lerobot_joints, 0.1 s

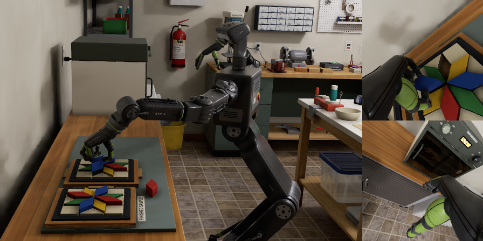R joints 148 91 -85 131 -65 104 -146, 249 -319 261, -1 0 -100, 97 26 -1, 96, tips 15 -12 123, 21 106 124, 4 106 125, -13 107 122, -28 104 102. L joints 122 92 -110 42 99 -66 -30, 327 793 70, 0 -3 -100, -92 -38 1, 18, tips 17 -24 107, 17 -69 107, 7 -45 63, -10 -43 56, -22 -42 51. Torso joints 417. Base. Camera -382 2106 615, 29 -92 -25, -95 -31 4
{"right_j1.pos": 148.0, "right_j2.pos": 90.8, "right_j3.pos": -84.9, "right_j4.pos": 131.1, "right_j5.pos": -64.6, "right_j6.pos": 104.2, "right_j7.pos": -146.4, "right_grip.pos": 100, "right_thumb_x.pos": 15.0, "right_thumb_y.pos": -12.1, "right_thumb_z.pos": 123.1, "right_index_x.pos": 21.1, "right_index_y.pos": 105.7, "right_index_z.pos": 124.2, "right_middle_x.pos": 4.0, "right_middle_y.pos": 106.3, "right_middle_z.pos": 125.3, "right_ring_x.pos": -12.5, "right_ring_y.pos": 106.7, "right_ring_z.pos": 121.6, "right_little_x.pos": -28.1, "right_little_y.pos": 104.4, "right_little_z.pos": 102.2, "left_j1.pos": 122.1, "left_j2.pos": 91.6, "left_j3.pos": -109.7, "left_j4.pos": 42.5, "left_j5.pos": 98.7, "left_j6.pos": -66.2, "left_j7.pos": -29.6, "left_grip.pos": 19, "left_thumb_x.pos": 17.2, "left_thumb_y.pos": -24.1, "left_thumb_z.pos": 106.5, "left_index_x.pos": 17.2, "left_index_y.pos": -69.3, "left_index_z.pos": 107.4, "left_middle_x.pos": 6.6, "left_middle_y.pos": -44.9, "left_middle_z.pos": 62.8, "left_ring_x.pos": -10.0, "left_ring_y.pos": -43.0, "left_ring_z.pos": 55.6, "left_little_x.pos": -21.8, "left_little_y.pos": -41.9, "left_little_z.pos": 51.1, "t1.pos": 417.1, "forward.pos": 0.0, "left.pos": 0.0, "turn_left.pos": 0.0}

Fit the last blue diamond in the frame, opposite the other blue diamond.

{"right_j1.pos": 148.0, "right_j2.pos": 90.8, "right_j3.pos": -84.9, "right_j4.pos": 131.1, "right_j5.pos": -64.6, "right_j6.pos": 104.2, "right_j7.pos": -146.4, "right_grip.pos": 100, "right_thumb_x.pos": 14.9, "right_thumb_y.pos": -12.0, "right_thumb_z.pos": 123.1, "right_index_x.pos": 21.1, "right_index_y.pos": 105.6, "right_index_z.pos": 124.3, "right_middle_x.pos": 3.9, "right_middle_y.pos": 106.3, "right_middle_z.pos": 125.3, "right_ring_x.pos": -12.6, "right_ring_y.pos": 106.7, "right_ring_z.pos": 121.6, "right_little_x.pos": -28.2, "right_little_y.pos": 104.3, "right_little_z.pos": 102.2, "left_j1.pos": 121.2, "left_j2.pos": 92.0, "left_j3.pos": -110.4, "left_j4.pos": 42.9, "left_j5.pos": 99.8, "left_j6.pos": -65.0, "left_j7.pos": -29.6, "left_grip.pos": 3, "left_thumb_x.pos": 17.8, "left_thumb_y.pos": -30.9, "left_thumb_z.pos": 104.6, "left_index_x.pos": 18.1, "left_index_y.pos": -63.3, "left_index_z.pos": 105.3, "left_middle_x.pos": 6.6, "left_middle_y.pos": -44.9, "left_middle_z.pos": 62.7, "left_ring_x.pos": -10.0, "left_ring_y.pos": -43.3, "left_ring_z.pos": 55.2, "left_little_x.pos": -21.2, "left_little_y.pos": -41.1, "left_little_z.pos": 51.9, "t1.pos": 417.1, "forward.pos": 0.0, "left.pos": 0.0, "turn_left.pos": 0.0}
